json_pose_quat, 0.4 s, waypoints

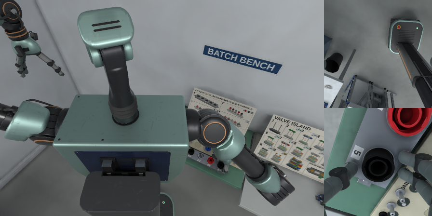R 222 -468 842, 0 0 -100, 100 4 0, 50, tips 0 -34 145, 12 33 147, -12 33 147. L 338 391 1446, 0 0 -100, 0 -100 0, 126, tips 0 75 145, 12 -74 147, -12 -74 147. Base. Camera -235 -92 1882, 66 0 -75, 0 -100 1
{"right": {"position": [0.222, -0.468, 0.842], "rotation": [0.003, 0.694, 0.720, 0.000], "gripper": 0.050, "thumb": [0.000, -0.034, 0.145], "index": [0.012, 0.033, 0.147], "middle": [-0.012, 0.033, 0.147]}, "left": {"position": [0.338, 0.391, 1.446], "rotation": [0.000, 1.000, 0.000, -0.001], "gripper": 0.126, "thumb": [0.000, 0.075, 0.145], "index": [0.012, -0.074, 0.147], "middle": [-0.012, -0.074, 0.147]}, "base": [0.000, 0.000, 0.000]}

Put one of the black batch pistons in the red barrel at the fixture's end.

{"right": {"position": [0.222, -0.468, 0.866], "index": [0.012, 0.033, 0.146], "middle": [-0.012, 0.034, 0.147]}}
